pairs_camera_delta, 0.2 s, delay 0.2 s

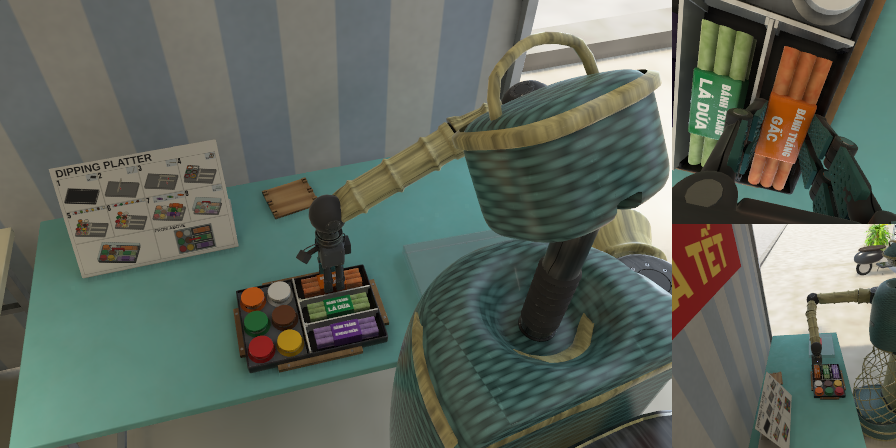R -11 133 1485, 3 68 74, -24 -71 66, 45. Base. Camera 2039, -3 -67 -74

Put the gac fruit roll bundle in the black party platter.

position x=+0 y=-4 z=-4 rotation rx=+0.5 ry=-0.2 rz=+0.1 grip=+15 | base forward=+0 left=+0 turn_left=+0.0
